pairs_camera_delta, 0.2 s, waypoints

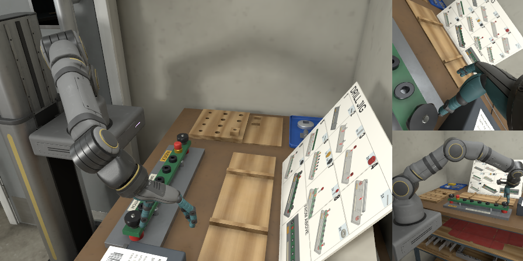R -59 186 630, 4 88 48, 100 -6 2, 81, tips 12 -11 103, 20 88 105, 6 90 106. Base. Camera 534, -4 -88 -48

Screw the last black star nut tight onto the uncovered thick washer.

position x=-1 y=-18 z=-10 rotation rx=+0.1 ry=-0.3 rz=-0.1 grip=-12 thumb thumb_x=+0 thumb_y=+12 thumb_z=+1 index index_x=+0 index_y=-10 index_z=+0 middle middle_x=+0 middle_y=-10 middle_z=-1 | base forward=+0 left=+0 turn_left=+0.0
